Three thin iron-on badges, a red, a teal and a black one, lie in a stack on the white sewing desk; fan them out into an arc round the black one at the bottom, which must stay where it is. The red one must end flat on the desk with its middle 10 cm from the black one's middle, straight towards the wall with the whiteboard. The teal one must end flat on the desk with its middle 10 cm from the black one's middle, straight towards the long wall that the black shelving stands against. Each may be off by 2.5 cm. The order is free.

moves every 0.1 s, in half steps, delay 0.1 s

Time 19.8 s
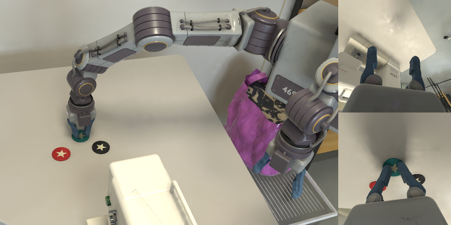C542 R466730478500600499593500536012e507631467 L572664390500600500576500435072e627582381

R531508561
R531508550
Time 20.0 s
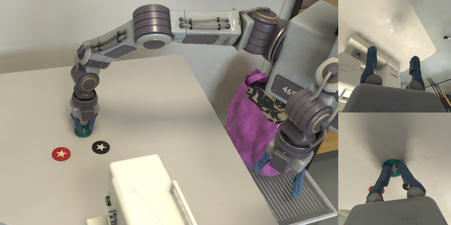C542 R468730484500600499594501535012e506631468 L572664390500600500576500435072e627582381

R529508541
R524508530
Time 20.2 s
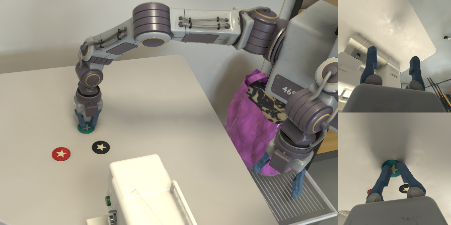C542 R470730486500600499594501535012e506630469 L572664390500600500576500435072e627582381

hold
hold
